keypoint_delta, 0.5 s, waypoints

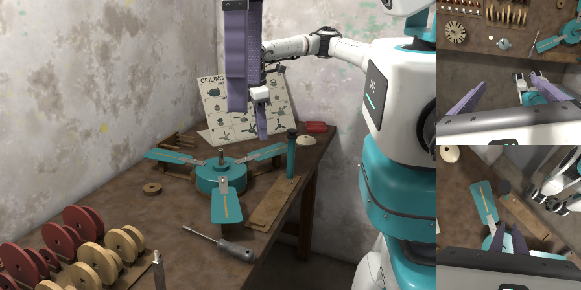R 128 440 1043, 14 99 3, 14 1 -99, 20. L 35 133 489, 0 100 0, 22 0 98, 128. Base. Camera 626, -1 41 91, 100 3 0

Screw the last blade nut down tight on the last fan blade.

R575575473458499513517499554 L500500500 B500500500
